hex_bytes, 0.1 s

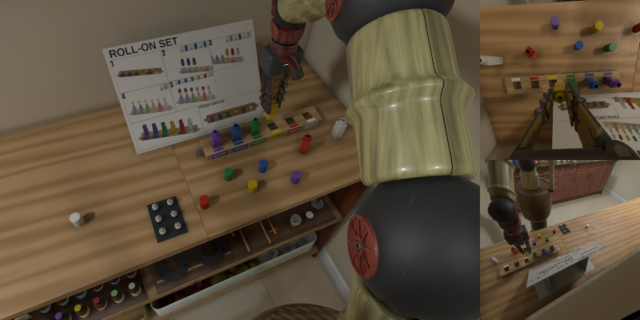R 129 651 654, -1 100 -1, -92 -1 -39, 25. Base. Camera 796, 5 82 57, 100 -6 0

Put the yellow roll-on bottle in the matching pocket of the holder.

7E97B28B67F37FD7F7E2A800800800
